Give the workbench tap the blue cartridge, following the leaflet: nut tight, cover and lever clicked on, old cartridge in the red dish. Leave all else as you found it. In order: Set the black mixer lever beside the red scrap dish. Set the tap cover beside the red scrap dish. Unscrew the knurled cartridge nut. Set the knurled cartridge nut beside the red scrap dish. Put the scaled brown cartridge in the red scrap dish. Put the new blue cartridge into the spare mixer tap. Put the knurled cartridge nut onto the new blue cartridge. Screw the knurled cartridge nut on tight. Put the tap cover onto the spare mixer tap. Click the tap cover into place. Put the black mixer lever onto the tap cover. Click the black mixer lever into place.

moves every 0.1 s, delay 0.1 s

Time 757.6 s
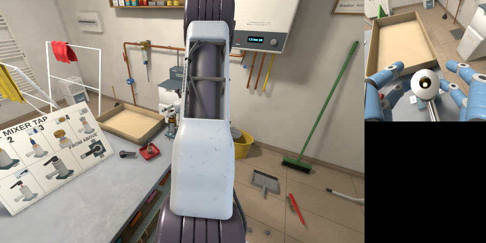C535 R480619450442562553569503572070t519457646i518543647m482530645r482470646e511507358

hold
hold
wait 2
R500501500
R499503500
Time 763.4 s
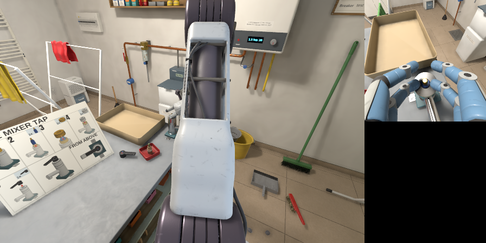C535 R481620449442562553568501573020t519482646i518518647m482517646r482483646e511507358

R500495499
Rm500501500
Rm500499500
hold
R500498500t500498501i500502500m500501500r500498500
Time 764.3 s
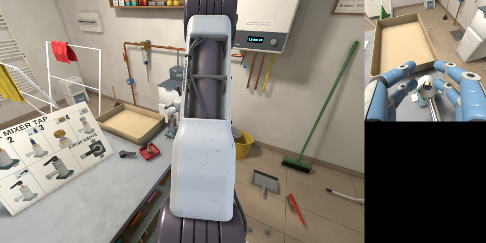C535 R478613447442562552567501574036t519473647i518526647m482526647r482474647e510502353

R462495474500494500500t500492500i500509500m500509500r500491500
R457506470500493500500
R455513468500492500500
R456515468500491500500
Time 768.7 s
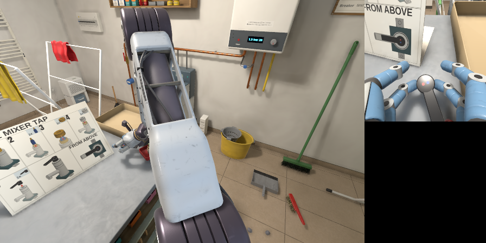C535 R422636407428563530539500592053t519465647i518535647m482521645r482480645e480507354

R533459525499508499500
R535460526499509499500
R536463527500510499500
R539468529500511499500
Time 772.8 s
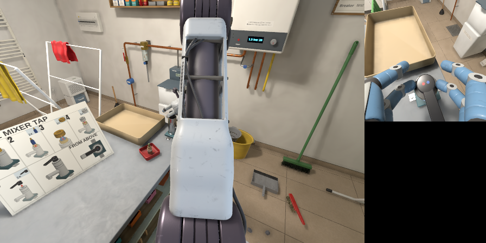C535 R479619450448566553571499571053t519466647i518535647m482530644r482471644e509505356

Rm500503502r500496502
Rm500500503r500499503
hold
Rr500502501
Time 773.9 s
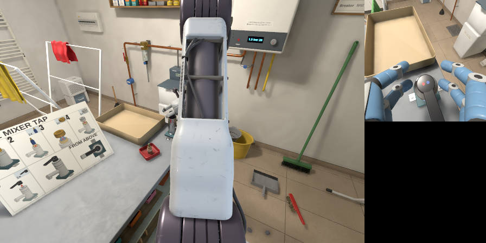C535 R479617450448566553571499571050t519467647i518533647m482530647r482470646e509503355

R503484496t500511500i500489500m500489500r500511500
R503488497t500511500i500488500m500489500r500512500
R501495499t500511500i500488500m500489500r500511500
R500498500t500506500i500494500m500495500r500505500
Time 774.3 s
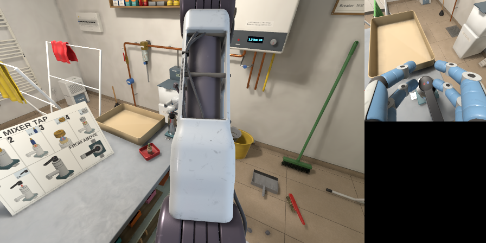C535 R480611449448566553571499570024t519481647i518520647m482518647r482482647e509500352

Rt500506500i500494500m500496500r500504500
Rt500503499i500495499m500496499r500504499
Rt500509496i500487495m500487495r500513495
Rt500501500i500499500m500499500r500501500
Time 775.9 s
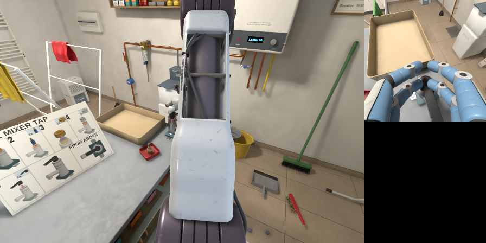C535 R480613449448566554571498571007t519488647i518512647m482511646r482488646e509501353

R500496500
R500495500m500502501r500500501
Rm500500501
Rm500499500
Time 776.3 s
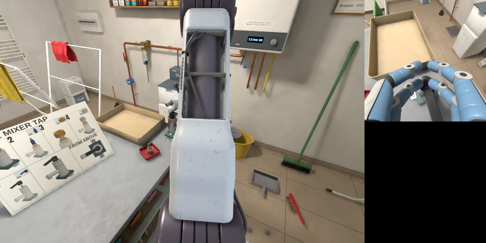C535 R480611449448567554571498571007t519488647i518512647m482512647r482488647e509500352

hold
R500499500t500499500i500501500m500500499r500499499
R502492498t500495500i500505500m500504500r500495500
R504484496t500492500i500508500m500508500r500492500
R510476489t500490500i500511500m500511500r500489500
R516471483t500489500i500511500m500512500r500489500
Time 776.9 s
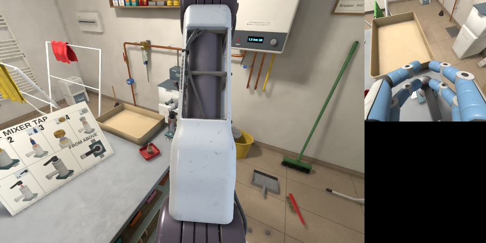C535 R482607448448567554571498571018t519482647i518517647m482517647r482483647e510496347

R521470479t500489500i500512500m500512500r500488500
R521476479t500489500i500512500m500512500r500488500
R516483483t500489500i500512500m500512500r500488500
R510489489t500489500i500512500m500512500r500488500
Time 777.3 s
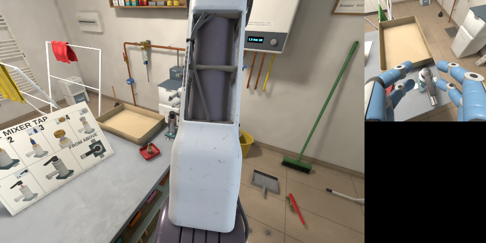C535 R490595439448566554571498570046t519469647i518531647m482531647r482469647e513488336

R505495495t500490500i500511500m500510500r500490500
R503497498i500507500
hold
hold
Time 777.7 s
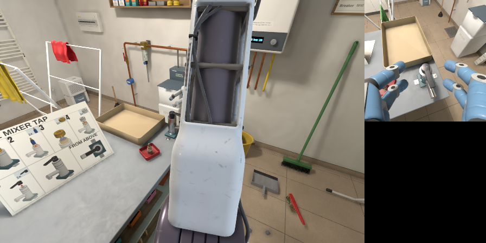C535 R493593437448567554571498570068t519458647i518542647m482542647r482458647e514487334

hold
hold
hold
hold
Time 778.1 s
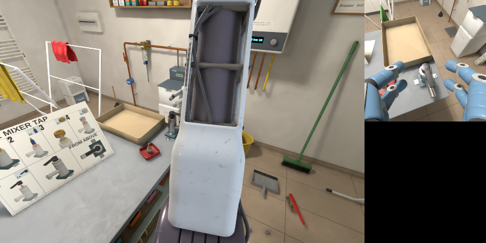C535 R493593437448567554571498571069t519457647i518542647m482542647r482458647e514487334

hold
hold
hold
hold
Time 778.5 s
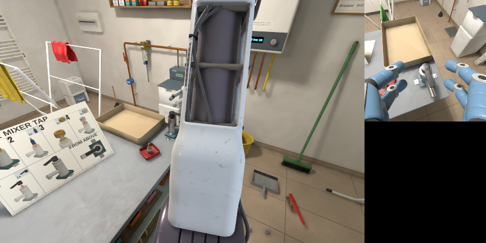C535 R493593437448567554571498571069t519457647i518542647m482542647r482458647e514487334

done
